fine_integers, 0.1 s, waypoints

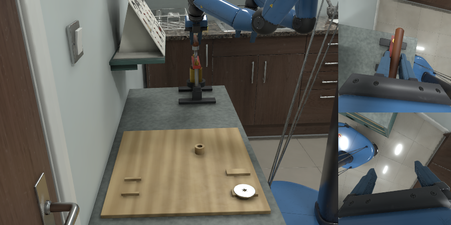R 306 -411 1031, 15 1 -99, 72 -69 11, 94. L 529 -156 1070, 8 -45 -89, -98 -18 0, 25. Base. Camera 335 1395 1408, 19 -89 -40, -98 -19 -4
30596,-41144,103101,28297,12174,2262,9400,52886,-15571,106995,21475,-17878,5185,2479,0,0,0

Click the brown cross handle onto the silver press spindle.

30714,-41150,103044,28330,12185,2273,9400,52886,-15571,107195,21401,-17964,5118,1627,-10,44,5
